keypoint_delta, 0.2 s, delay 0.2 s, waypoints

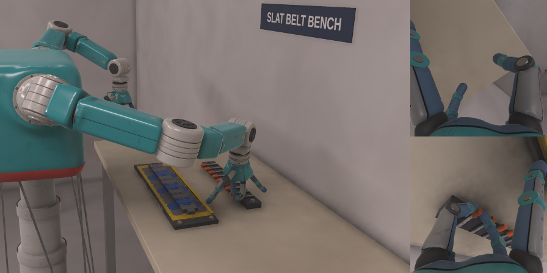R 109 560 1265, 1 98 19, -35 -17 92, 7, tips 0 -11 123, 87 0 116, 0 10 123, -89 0 115. L -316 480 1776, 1 100 0, -93 1 -36, 62, tips 0 37 123, 97 0 108, 0 -38 123, -96 0 108. Base. Camera 586, 1 29 96, 100 -3 0

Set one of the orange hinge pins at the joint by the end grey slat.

R501490500497499505502502493t500509495i499500500m500488493r504500502 L500500501500500498500500498t500500500i500500500m500500500r500500500 B501500500
